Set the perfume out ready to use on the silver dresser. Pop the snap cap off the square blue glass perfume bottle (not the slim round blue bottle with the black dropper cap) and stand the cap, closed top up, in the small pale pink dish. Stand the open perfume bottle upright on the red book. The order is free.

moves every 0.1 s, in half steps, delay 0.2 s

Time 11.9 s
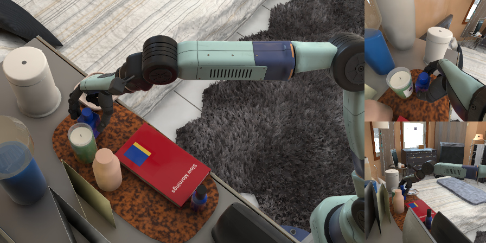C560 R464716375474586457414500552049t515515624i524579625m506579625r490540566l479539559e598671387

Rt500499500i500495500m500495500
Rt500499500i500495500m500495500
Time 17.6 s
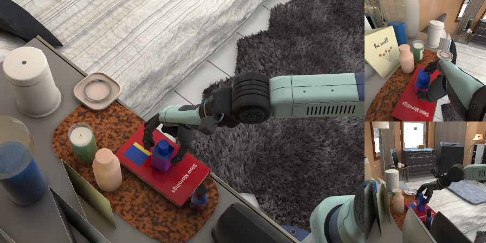C560 R506710354472587460418500557050t515514624i524579625m507579625r490540564l478540559e638648355

R507454498513488490500
R507456498512488492500
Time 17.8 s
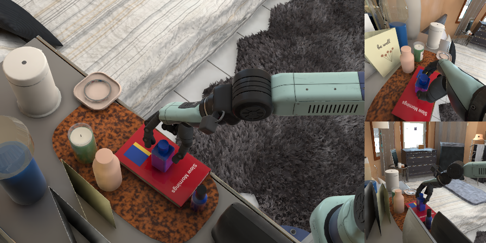C560 R506707354474589462417500556050t515514624i524579625m507579625r490540565l479539560e638647355

R505466497511490493500
R503480500
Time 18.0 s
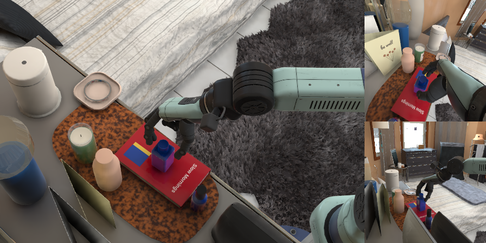C560 R507703354478591465415500553050t515514624i524579625m507579625r490540565l479539560e638647355

hold
R500498500
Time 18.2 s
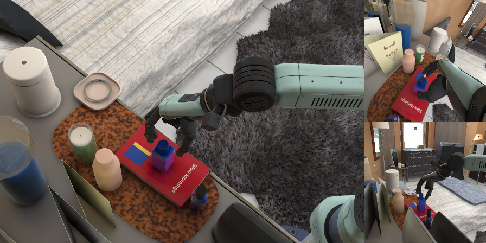C560 R508700354481593468413500550050t515514624i524579625m507579625r490540565l479539560e638647355

hold
hold
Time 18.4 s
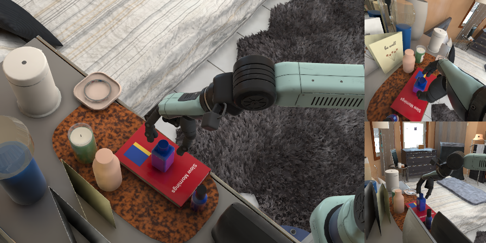C560 R508700354481593468413500550050t515514624i524579625m507579625r490540565l479539560e638647355

Rt506507500i497496500m497496501
hold
Rm498496501
Rm499495500
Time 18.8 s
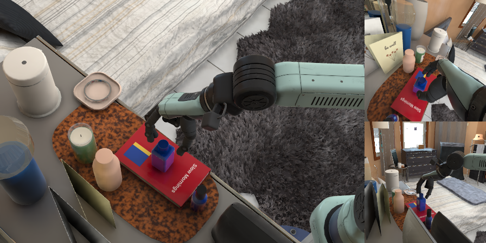C560 R508700354481593468413500550045t518517625i522577625m505577626r490540565l479539560e638647355

Rt501501500m500494500
Rm500494500
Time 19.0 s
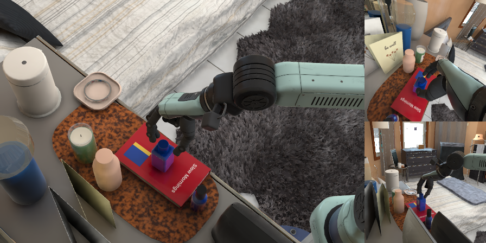C560 R508700354481593468413500550039t521521625i521575625m504575626r490540565l479539560e638647355

Rm500494499
Rm500494499
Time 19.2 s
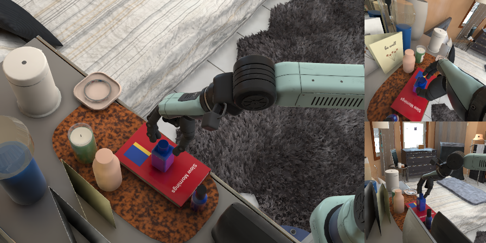C560 R508700354481593468413500550037t521521625i521575625m504571626r490540565l479539560e638647355

Rm500495499
hold
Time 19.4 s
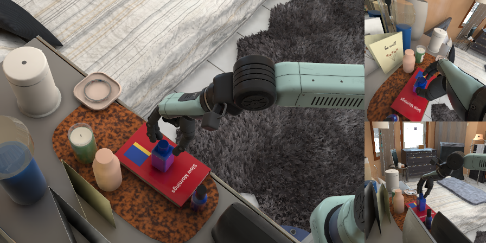C560 R508700354481593468413500550035t522521625i521575625m504567626r490540565l479539560e638647355

hold
R499508502
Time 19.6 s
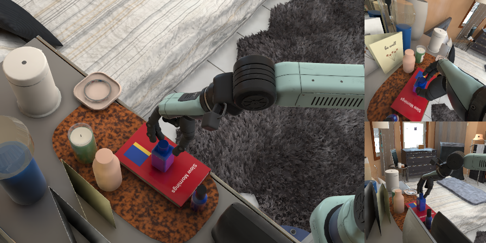C560 R508700354481593468413500550033t522521625i521575625m504564625r490540565l479539560e638647355

R499514502
R497520503
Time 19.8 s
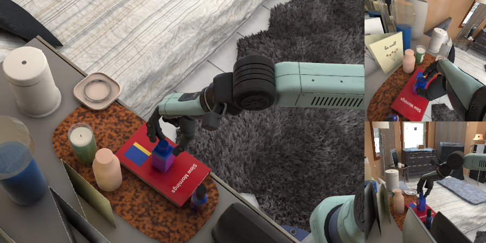C560 R508700354481593468413500550033t522522625i521575625m504563625r490540565l479539560e638647355

R497518500
R499514502
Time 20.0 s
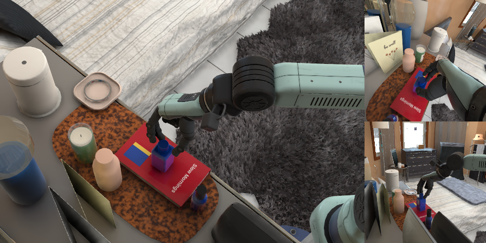C560 R507702354481593468413500550033t522522625i521575625m504563625r490540565l479539560e638648355

Rm500502502
hold
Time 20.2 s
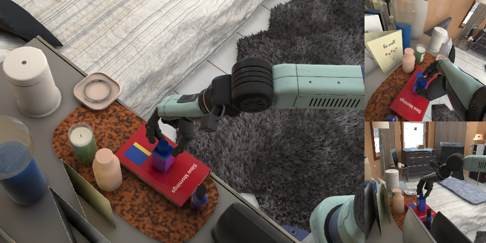C560 R507702354481593468413499550032t522522625i521575625m504561624r490540565l479539560e638648355

Rm500503502
Rm500504502
Rt500508500i500495500m500505502
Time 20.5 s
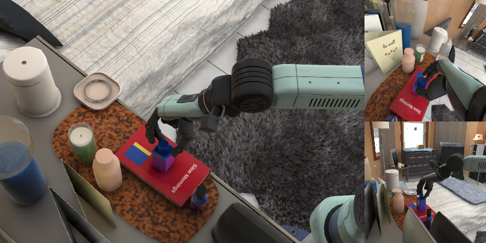C560 R507702354481593468413499550032t522522625i521575625m505561623r490540565l479539560e638648355

Rt498508501i502496501m499505503
Rt498508501i501491499m498504503
Rt499509500i501491498m498504502
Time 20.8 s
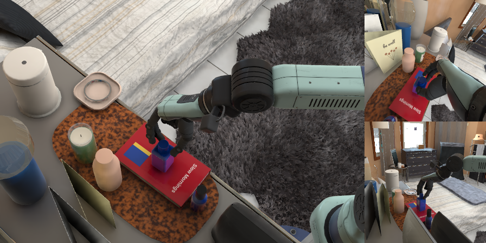C560 R507702354481593468413499550025t521527625i521572626m505562623r490540565l479539560e638648355

Rt501510499i500491498
Rt502512498i500492498m499503502
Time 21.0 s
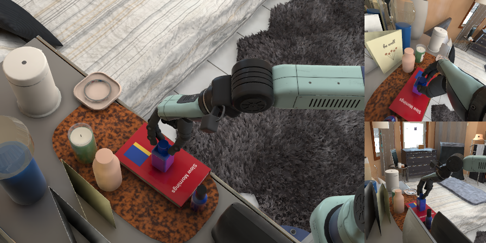C560 R507702354481593468413499550018t520530626i522566625m504562623r490540565l479539560e638648355

Rt502514497i499492498m500502502
Rt502516496i499491497m501500502
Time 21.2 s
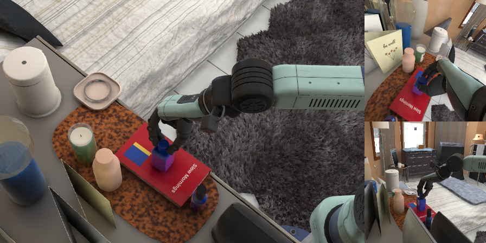C560 R507702354481593468413499549016t520532626i522564624m503562623r490540565l479539560e638648355

Rt502517495m501499501
Rt502517495m501498501
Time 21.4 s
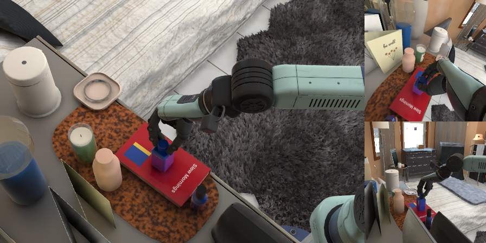C560 R507702354481593468413499549015t521534626i522564625m504562623r490540565l479539560e638648355

Rt502517495i499491497
Rt502517495m500500502
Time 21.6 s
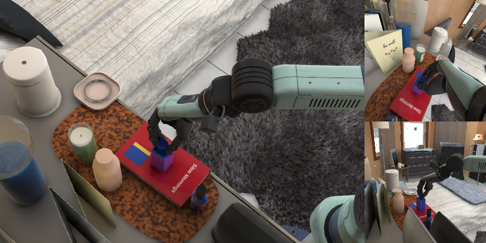C560 R507702354481593468413499549014t522534626i522565624m505561623r490540565l479539560e638648355

hold
hold
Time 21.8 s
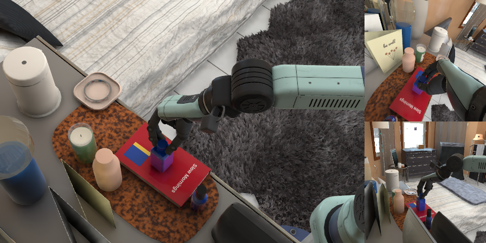C560 R507702354481593468413499549012t523535626i522566625m505559623r490540565l479539560e638648355

R502506501490500502500
R502506504482500509500
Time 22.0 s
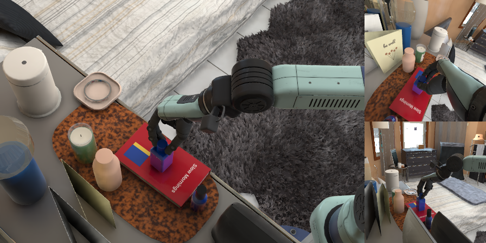C560 R507702354481593468413499549012t523535626i522566625m505559623r490540565l479539560e638648355

R503504505474500512500
R503506503473500514500t497505498m498508503
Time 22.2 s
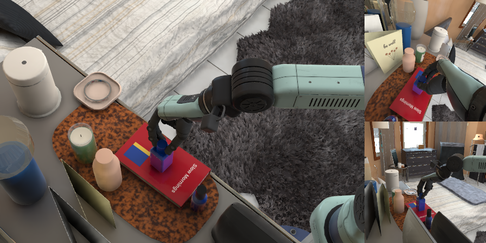C560 R507702354479591465413499549012t523535626i522566625m505558623r490540565l479539560e638648357

R503506503473500514500t496506497
R503506503474500515500t496506498m498509503
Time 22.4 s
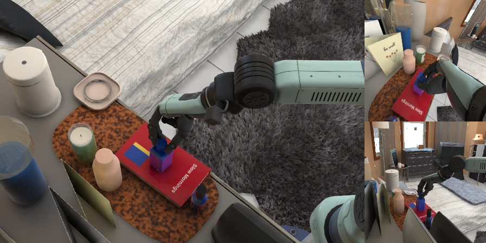C560 R507702354476587458413500549012t523535626i522566625m505558623r490540565l479539560e640649362

R502504501481500510500t499509497
R501500498490500505500t502513496
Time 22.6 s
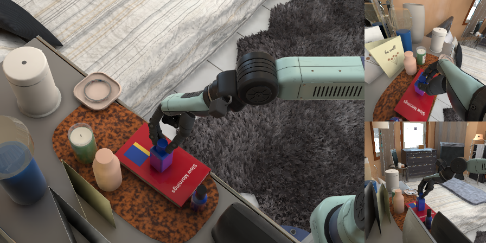C560 R507702355472583452413499550012t520535625i522565624m504559622r490540565l479539560e642651366

R500494497503500497500t503517495m500509503
R500486497512500492500
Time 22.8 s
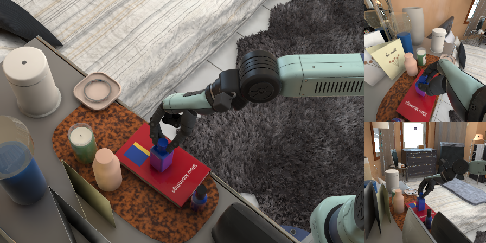C560 R507702354470580448413499549013t520535625i522565624m503560622r490540565l479539560e643652368

R500478497513500490500t501503500m501500502
R500470497512500492500t501504499
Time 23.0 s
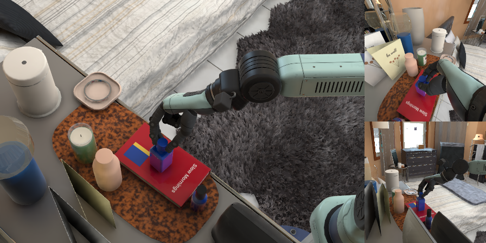C560 R507701354471582450413500549015t521537625i522566625m503567625r490540565l479539560e642651367

R500466500t500506498m501496500
R500466500504500498500t502511497m500499500
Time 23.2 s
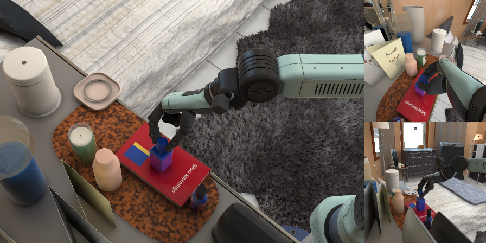C560 R507699354473584453413500550016t521535626i522565624m504566625r490540565l479539560e642650365

R500470500t502514496
R500476500t502516495
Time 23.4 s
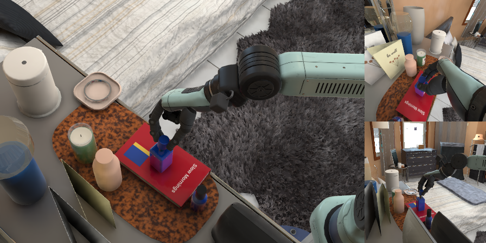C560 R507696354474586455413500550015t521534626i522564624m504563625r490540565l479539560e641650362

hold
R500494500
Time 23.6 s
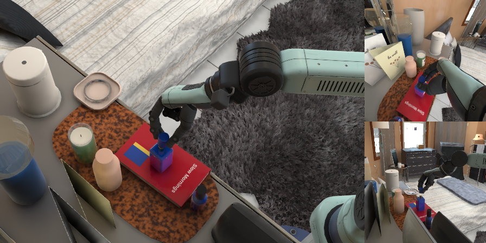C560 R507694354474586455413500550014t523535626i522565624m504563625r490540565l479539560e642649362

hold
hold
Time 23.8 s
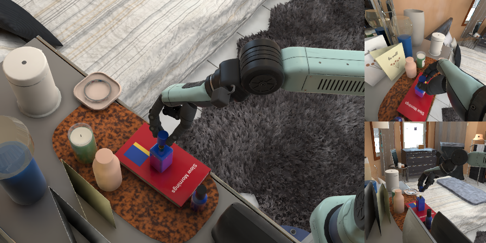C560 R507693354474586455413500550013t523536625i522565624m504563625r490540565l479539560e642649362

R480500530500504500500t497505499
R460500560501506498500t498507498
R440500590501510498500t500509498
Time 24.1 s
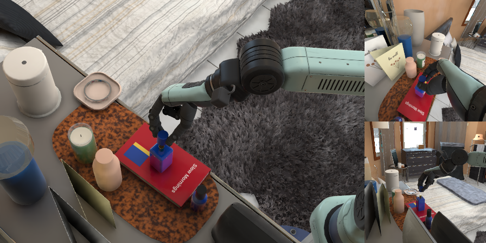C560 R507693354474586455413500550013t523536625i522565624m504563625r490540565l479539560e641649362

R432504599504510498500
R425514604t502512497
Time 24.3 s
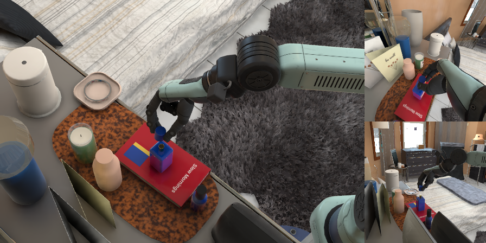C560 R503693360474586456414500551014t521534626i522564624m504563625r490540565l479539560e636650365

R419524602504506498500
R416536599504504498500
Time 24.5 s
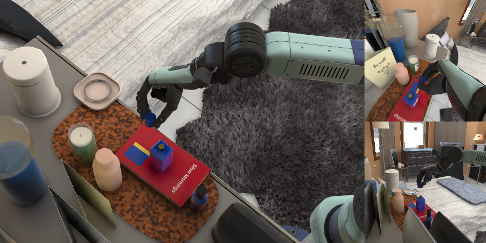C560 R497693369473586457416500554014t522535626i522564624m504563625r490540565l479539560e630653371

R414542592505502497500
R415546591
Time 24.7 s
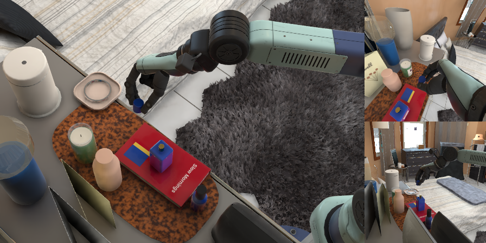C560 R491695377473587458416500555014t522535626i522565624m504563625r490540565l479539560e622657378

R415548588505502497500
R422558583508502496500
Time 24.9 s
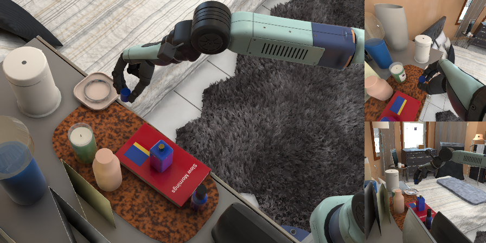C560 R483699385474588460417501555014t522535626i522565624m504563625r490540565l479539560e614662383

R430568574512502495500
R447572557514500493500
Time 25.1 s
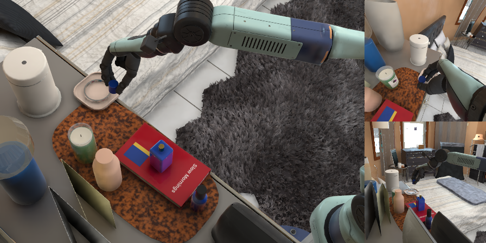C560 R476703393475589461417501555014t522535626i522565624m504563625r490540565l479539560e606668387

R462562539514500493500
R480540520510500495500
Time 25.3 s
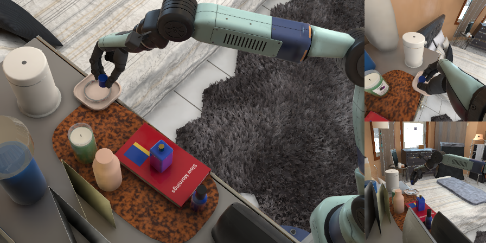C560 R470709399477590464417500556014t522535626i522565624m504563625r490540565l479539560e600672390

R491520511
hold
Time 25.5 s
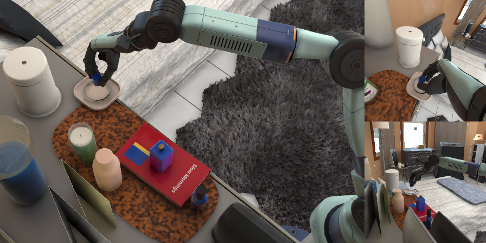C560 R467714402479592467417500555014t522535626i522565624m504563625r490540565l479539560e597675390

hold
hold
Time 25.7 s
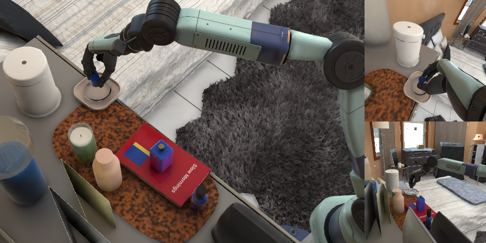C560 R467716403479593469417500555014t522535626i522565624m504563625r490540565l479539560e596675390

R498520499507500495500
R497540497512500492500
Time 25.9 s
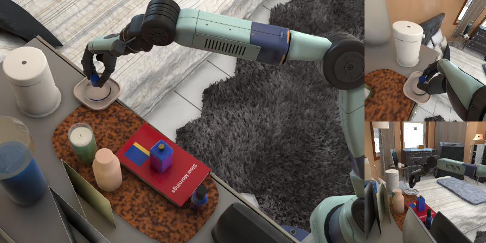C560 R467716403479593469417500555014t522535626i522565624m504563625r490540565l479539560e596675390

R495550496512500492500
R497542497
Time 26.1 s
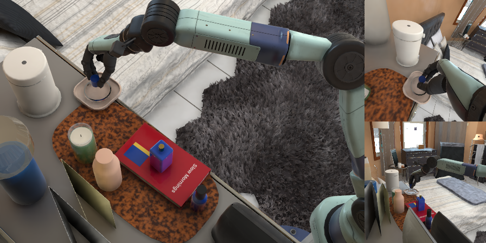C560 R466719403481594471417500555014t522535626i522565624m504563625r490540565l479539560e595675389

hold
R500512500
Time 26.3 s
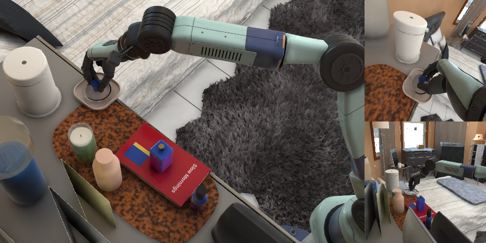C560 R466723403483595474417500556014t522535626i522565624m504563625r490540565l479539560e595675389

hold
hold
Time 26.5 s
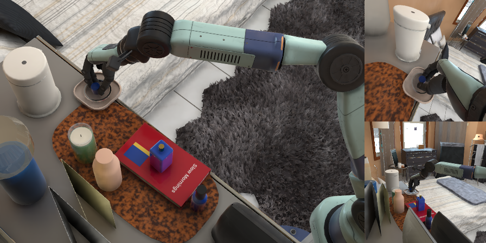C560 R466724403483595474417500555014t522535626i522565624m504563625r490540565l479539560e595675389

R500500500
hold
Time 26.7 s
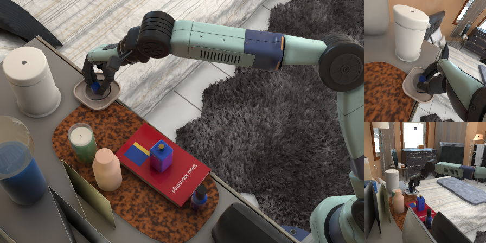C560 R466724403483595474417500556014t522535626i522565624m504563625r490540565l479539560e595675389

R500502500
R500504500
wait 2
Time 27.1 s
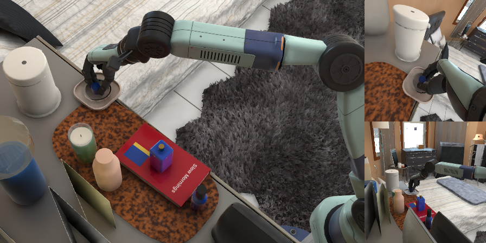C560 R466724403483595474417500556014t522535626i522565624m504563625r490540565l479539560e595675389

Rt497504499i500494498m500501500
Rt498503499
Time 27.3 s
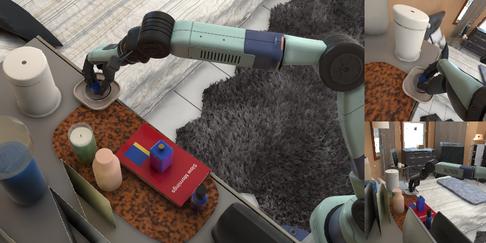C560 R466724403483595474417500556014t522535626i522565624m504563625r490540565l479539560e595675389

Rt499503499m499502500
Rt503497499i500503499
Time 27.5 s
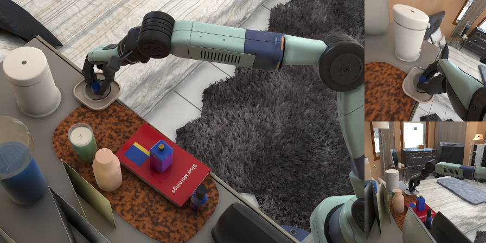C560 R466724403483595474417500556014t522534626i522565624m504563625r490540565l479539560e595675389

Rt504497499i499503500
Rt504497499m500501501
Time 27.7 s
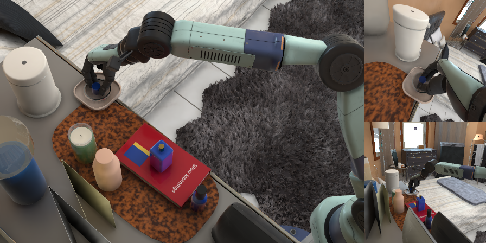C560 R466724403483595474417500556016t521533626i523564624m504564625r490540565l479539560e595675389

Rt504493499i499503499m501500501
Rt503489501i500503500
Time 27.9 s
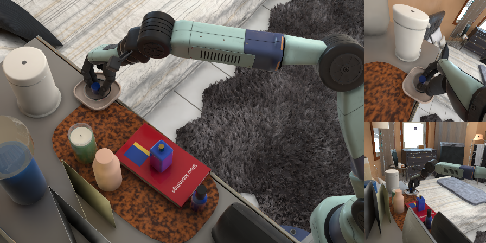C560 R466724403483595474417500556017t523533625i522567624m504563625r490540565l479539560e595675389

Rt502489501i501504500m501500501
Rt499495501i501505501
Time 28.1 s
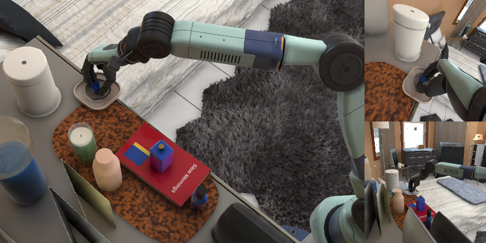C560 R466724403483595474417500556018t525532624i522568623m504563625r490540565l479539560e595675389

hold
hold
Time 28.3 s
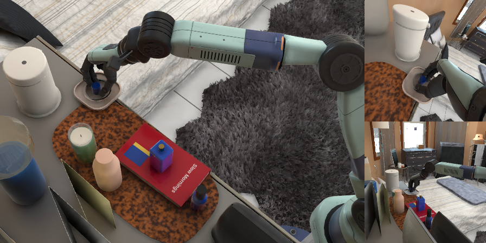C560 R466724403483595474417500556024t527527625i522571623m505562625r490540565l479539560e595675389

hold
R498478499
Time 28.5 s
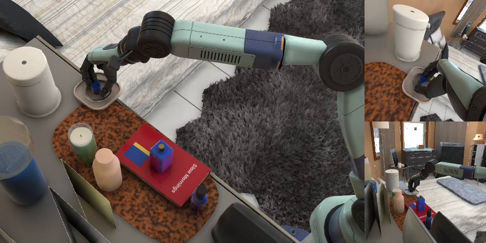C560 R466724403483595474417500556025t526527624i523574624m505562625r490540565l479539560e595675389

R501450498
R504422498499500502500t497501501m499501499
